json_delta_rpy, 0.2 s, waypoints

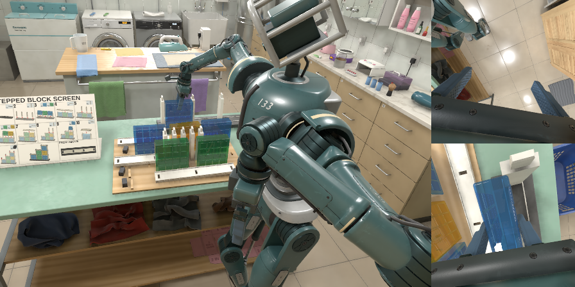R 237 -727 157, 21 1 -98, 3 -100 0, 50. L 239 301 374, 0 0 -100, 57 82 0, 110. Base. Camera 449 733 855, -24 -81 -53, -97 24 7

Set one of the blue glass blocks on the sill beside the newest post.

{"right": {"position": {"x": -0.5, "y": 1.6, "z": 4.5}, "rotation": {"roll": -0.1, "pitch": -0.1, "yaw": 0.0}, "grip": 0.36}, "left": {"position": {"x": -0.4, "y": 1.3, "z": -0.1}, "rotation": {"roll": -0.1, "pitch": 0.0, "yaw": 0.0}}}
